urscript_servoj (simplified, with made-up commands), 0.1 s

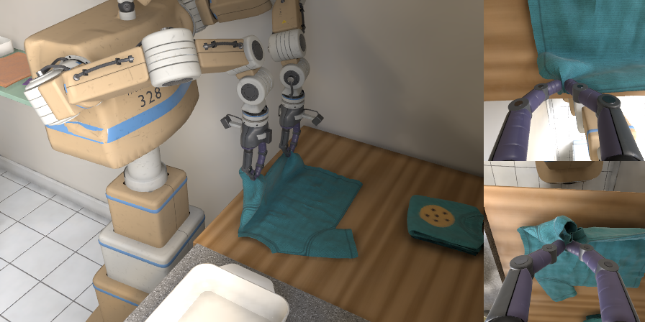R joints 117 -2 -112 90 -67 26 99, 378 -56 1017, 1 0 -100, 11 99 0, 0, tips 0 -6 147, 0 10 148. L joints 112 10 -118 95 -64 18 -103, 400 137 970, 0 0 -100, -11 -99 0, 1, tips 0 7 146, 0 -10 146. Torso joints 542. Base. Camera 738 -915 1720, -34 74 -58, 91 42 0
right: servoj([2.0434, -0.0404, -1.9571, 1.5674, -1.1649, 0.4495, 1.7219])
right: rq_move(255)
right: set_thumb([0.000, -0.006, 0.147])
right: set_index([0.000, 0.010, 0.148])
left: servoj([1.9494, 0.1721, -2.0631, 1.6521, -1.1159, 0.3223, -1.7893])
left: rq_move(253)
left: set_thumb([0.000, 0.007, 0.146])
left: set_index([0.000, -0.010, 0.146])
set_torso([0.542])
set_base([0.000, 0.000, 0.0000])

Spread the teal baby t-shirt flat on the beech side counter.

right: servoj([2.0419, -0.0425, -1.9529, 1.5719, -1.1698, 0.4547, 1.7274])
right: set_thumb([0.000, 0.013, 0.137])
right: set_index([0.000, -0.018, 0.132])
left: servoj([1.9493, 0.1794, -2.0584, 1.6741, -1.1167, 0.3131, -1.7756])
left: rq_move(255)
left: set_thumb([0.000, -0.010, 0.137])
left: set_index([0.000, 0.015, 0.133])
set_base([0.002, 0.000, 0.0000])
